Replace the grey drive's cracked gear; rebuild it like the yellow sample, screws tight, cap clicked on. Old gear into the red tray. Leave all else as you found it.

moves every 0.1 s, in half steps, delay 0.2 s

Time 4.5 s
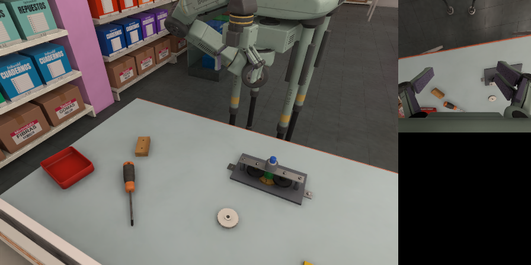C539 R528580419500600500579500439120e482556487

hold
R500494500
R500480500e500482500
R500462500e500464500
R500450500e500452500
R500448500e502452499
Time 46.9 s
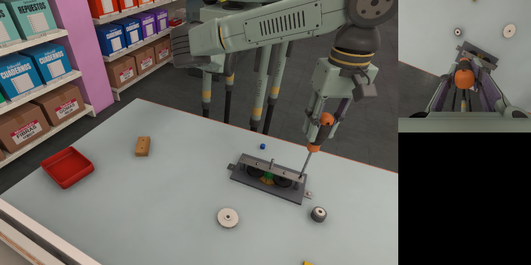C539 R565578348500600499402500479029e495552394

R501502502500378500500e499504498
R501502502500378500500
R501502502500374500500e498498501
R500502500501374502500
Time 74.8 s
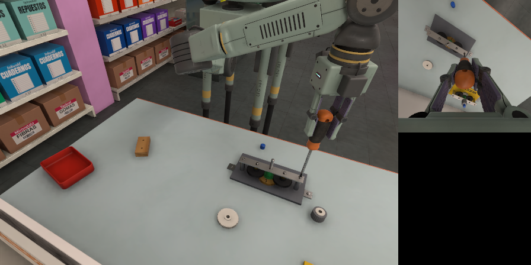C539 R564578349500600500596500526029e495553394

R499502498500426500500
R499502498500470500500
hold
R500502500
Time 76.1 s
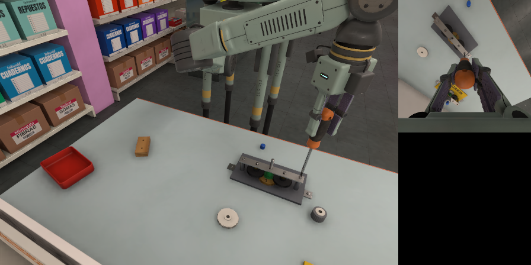C539 R564576349500600500599500515029e495551395

R502500499500622500500
R502500499500624500500
R502500499499624498500e500482512
R501498497499624498500e500490507
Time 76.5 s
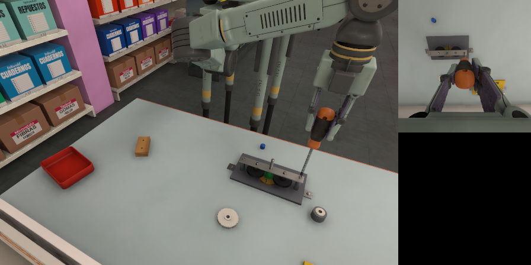C539 R565576349500600500575500434029e495545398

R499500498500622500500e502502499
R499498498500626500500e502498499
R502500499500622500500e501504497
R499500498500622500500e500500500
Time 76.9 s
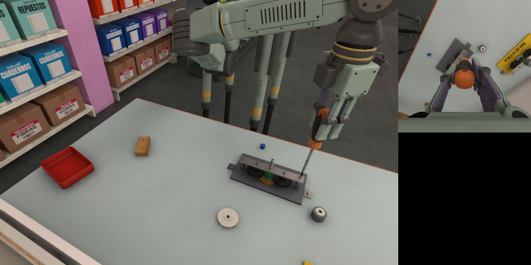C539 R565576348500600500496500400029e495544398

R499500498500622500500e499498503
R499500498499622498500e499496503
R499500498499622498500e498498501
R497500499500626500500e500500500
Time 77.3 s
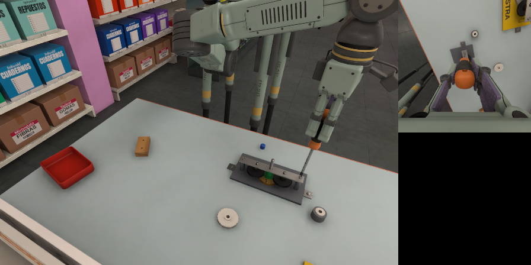C539 R565576348500600499421500439029e495544398

R497498499500622500500e500500500
R498500501500624500500e500502500
R498500501500626500500e498500501
R498500501500618500500e499504498
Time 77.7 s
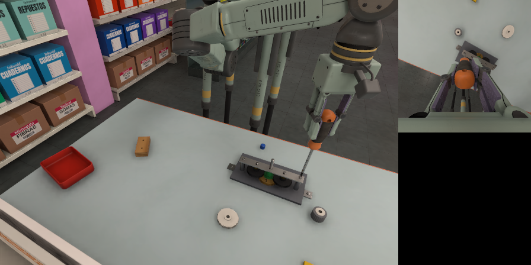C539 R564576348500600499402500522029e495544399

R498506501500576500500
R500512500500522500500
R500510500500456500500
R502504499500406500500
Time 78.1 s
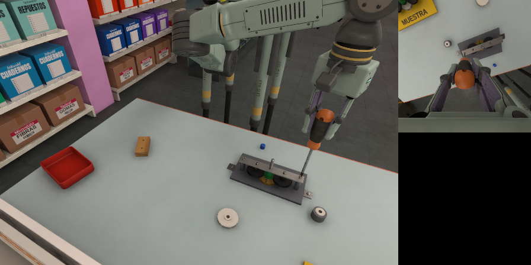C539 R564577348499600499437500578029e495545398

R502502499500384500500
R503502498500376500500
R502502499500376500500
R503502501501374502500
